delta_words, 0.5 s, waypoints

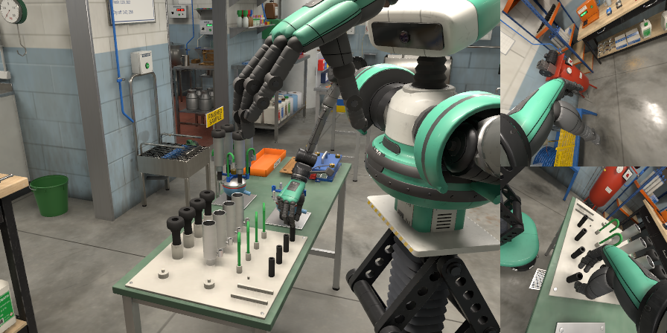R 146 701 1412, 1 100 1, -58 1 -81, 27, tips 15 26 124, 24 68 126, 6 68 125, -10 40 66, -22 39 60. L 53 111 453, 0 100 -1, 99 0 11, 96, tips 15 12 123, 21 -106 124, 4 -106 125, -13 -107 122, -28 -104 102. Base. Camera 780, 0 34 94, 100 1 0

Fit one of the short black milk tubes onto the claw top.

R left 5 down 24 near 2 tipaway 0 close 1t500500500i500499500m500500500r500499500l501500500 L right 0 B500500500
